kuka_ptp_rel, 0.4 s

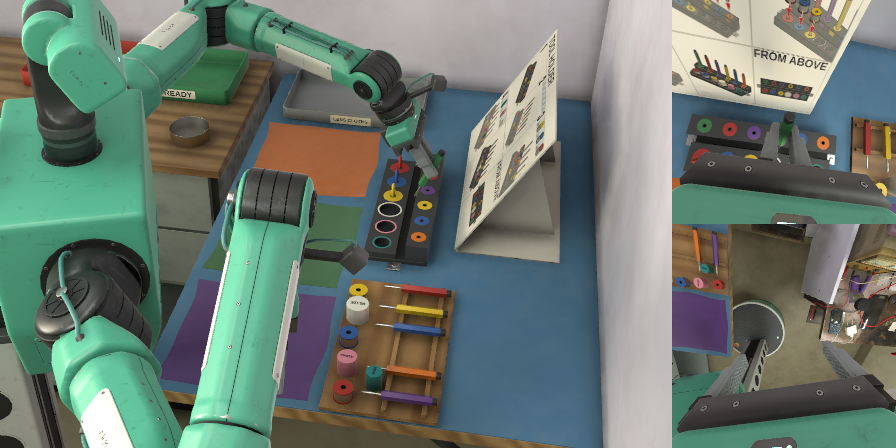R joints 114 77 -68 138 -45 115 -106, 276 -325 334, -8 0 -100, -1 -100 0, 110. L joints 91 62 -93 109 75 -59 30, 645 299 133, 48 -19 -86, -36 -93 1, 14. Torso joints 559. Base. Camera 209 -1170 1158, 14 78 -60, 99 -17 0

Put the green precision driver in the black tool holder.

R: PTP_REL {A1 0.04, A2 -0.10, A3 0.01, A4 -0.12, A5 0.04, A6 0.06, A7 0.03}
L: PTP_REL {A1 -3.04, A2 9.73, A3 1.20, A4 -3.00, A5 -0.10, A6 17.87, A7 -10.20}
L: GRIP(9.8)
